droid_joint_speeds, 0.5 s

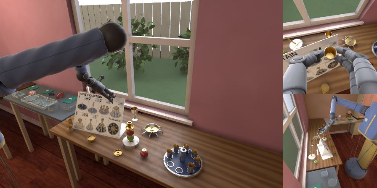R joints 108 38 -121 121 -70 -36 -83, 800 -241 309, 60 -17 -78, -28 -96 0, 29, tips 0 -27 176, 15 26 178, -15 24 178. Torso joints 868. Base. Camera -63 -1069 898, 75 49 -44, 53 -85 -4

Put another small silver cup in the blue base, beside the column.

[-0.02, 0.45, -0.11, 0.05, 0.21, -0.19, -0.38, 0.91, 0.000, 0.000, 0.000, 0.000, 0.000, 0.000, 0.000, 0.000, 0.000, -0.001, 0.000, 0.000, 0.000]
